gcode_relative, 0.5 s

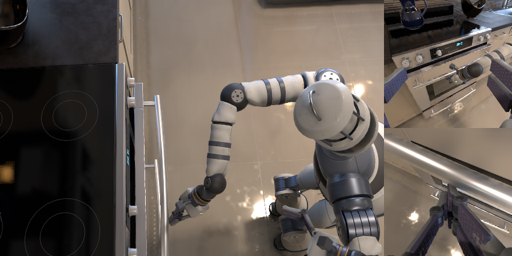R 554 108 718, 58 28 -76, 43 -90 0, 0. L 304 244 1087, 83 -47 -29, -50 -87 -3, 120. Camera 527 446 2148, -4 -43 -90, -100 7 1

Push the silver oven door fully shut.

T1 G91 G1 X37.5 Y0.1 Z7.6 A0.0 B-0.6 C-1.1 S0.0
